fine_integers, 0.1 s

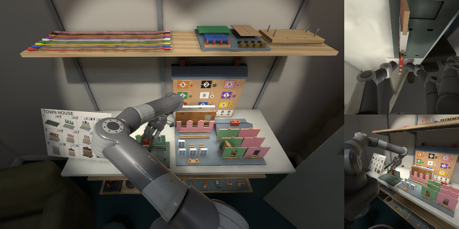R 641 100 143, 10 57 -81, -96 27 7, 23, tips 0 -25 175, 30 118 163, 0 22 178, -30 123 159. Base. Camera 18 133 890, 68 -21 -70, -30 -96 0
64139,9992,14277,-15657,21171,5840,2344,0,-2456,17531,3034,11820,16269,0,2218,17790,-3034,12280,15876,0,0,0

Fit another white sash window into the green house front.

63176,6514,15748,-15806,21335,5565,2359,0,-2540,17527,3034,12620,15569,0,2298,17786,-3034,12502,15657,-6,0,-3
